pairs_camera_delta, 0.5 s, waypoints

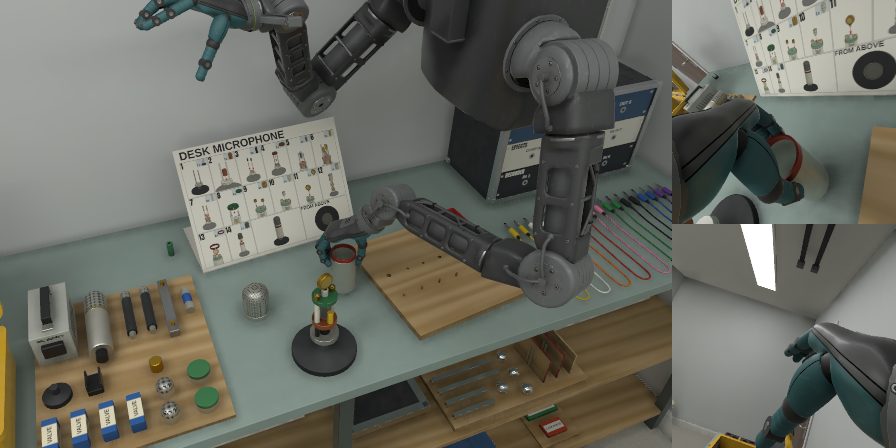R -258 -280 959, -58 80 -12, -57 -51 -64, 96, tips 15 -12 123, 21 106 124, 4 106 125, -13 107 122. L 16 77 1373, -3 78 62, 96 19 -20, 52, tips 16 -12 124, 21 -79 125, 4 -79 125, -12 -73 122. Base. Camera 1009, 2 -78 -62

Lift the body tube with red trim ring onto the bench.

R: position x=+0 y=+0 z=+0 thumb thumb_x=+0 thumb_y=+0 thumb_z=+0 | L: position x=+0 y=+5 z=+3 grip=-15 thumb thumb_x=+1 thumb_y=-23 thumb_z=-3 index index_x=-1 index_y=+13 index_z=-2 middle middle_x=+0 middle_y=+8 middle_z=-1 ring ring_x=+0 ring_y=-1 ring_z=+0 | base forward=+0 left=+0 turn_left=+0.0
